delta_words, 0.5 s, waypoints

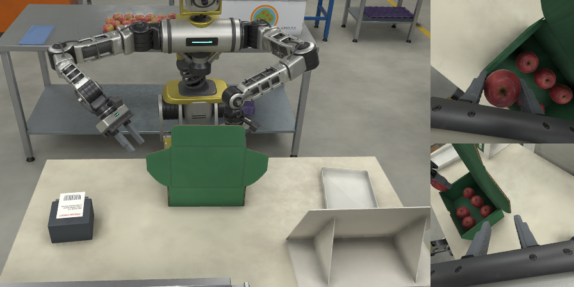R -223 836 1195, 65 70 -30, -42 0 -91, 42. L 96 936 1294, 8 99 -9, -80 1 -60, 53. Base. Camera 1062, 2 57 82, 100 -3 0

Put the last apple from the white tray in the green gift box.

R away 1 L left 26 down 83 near 2 tipleft 1 close 6 B500500500
